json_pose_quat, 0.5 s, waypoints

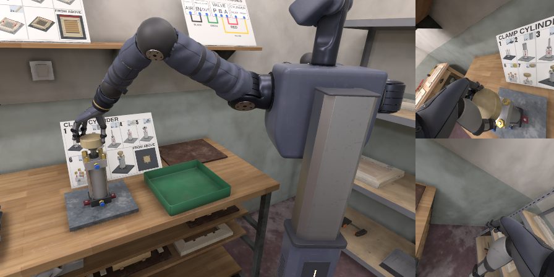R 521 -95 368, 0 0 -100, 100 -7 0, 96, tips 15 -12 123, 21 106 124, 4 106 125, -13 107 122, -28 104 102. L 135 746 284, -2 -2 -100, -21 -98 2, 68, tips 14 -13 125, 21 -96 127, 3 -96 125, -12 -92 121, -27 -94 108. Camera -750 363 647, 93 -3 -37, -2 -100 4
{"right": {"position": [0.521, -0.095, 0.368], "rotation": [0.001, 0.730, 0.683, 0.001], "gripper": 0.096, "thumb": [0.015, -0.012, 0.123], "index": [0.021, 0.106, 0.124], "middle": [0.004, 0.106, 0.125], "ring": [-0.013, 0.107, 0.122], "little": [-0.028, 0.104, 0.102]}, "left": {"position": [0.135, 0.746, 0.284], "rotation": [0.010, 0.994, -0.107, -0.010], "gripper": 0.068, "thumb": [0.014, -0.013, 0.125], "index": [0.021, -0.096, 0.127], "middle": [0.003, -0.096, 0.125], "ring": [-0.012, -0.092, 0.121], "little": [-0.027, -0.094, 0.108]}}

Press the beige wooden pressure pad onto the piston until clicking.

{"left": {"position": [0.134, 0.745, 0.267], "rotation": [0.011, 0.994, -0.107, -0.011], "gripper": 0.053, "thumb": [0.020, -0.061, 0.107], "index": [0.020, -0.072, 0.128], "middle": [0.004, -0.076, 0.124]}}
